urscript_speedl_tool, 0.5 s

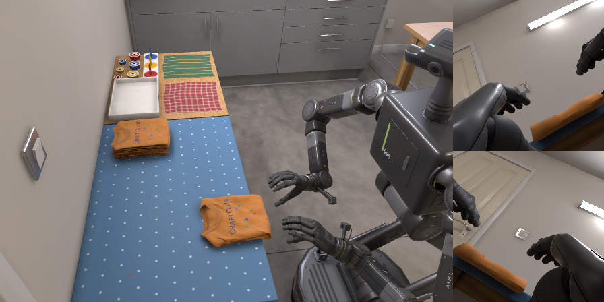R 190 904 797, -84 27 -46, -24 -96 -13, 85, tips 15 -2 125, 21 97 126, 4 100 125, -13 100 122, -28 99 105. L 213 904 652, -94 28 18, 27 96 -6, 87, tips 15 4 125, 21 -97 126, 4 -99 125, -13 -99 122, -28 -97 106. Base. Camera 1714, 1 66 75, 100 -2 0

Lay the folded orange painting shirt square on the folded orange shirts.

speedl(in_tool([-0.001, 0.007, 0.041, -0.34, 0.05, 0.00]), a=5) # right
rq_move(69) # right
set_thumb([0.000, 0.009, 0.001]) # right
set_index([0.000, -0.015, 0.001]) # right
set_middle([0.000, -0.013, 0.000]) # right
set_ring([0.000, -0.013, 0.000]) # right
set_little([0.000, -0.013, 0.006]) # right
speedl(in_tool([0.000, -0.007, 0.043, 0.35, 0.04, 0.01]), a=5) # left
rq_move(73) # left
set_thumb([0.000, -0.015, 0.000]) # left
set_index([0.000, 0.011, 0.000]) # left
set_middle([0.000, 0.012, 0.000]) # left
set_ring([0.000, 0.014, 0.000]) # left
set_little([-0.001, 0.012, 0.003]) # left
set_base([0.000, 0.000, 0.000])
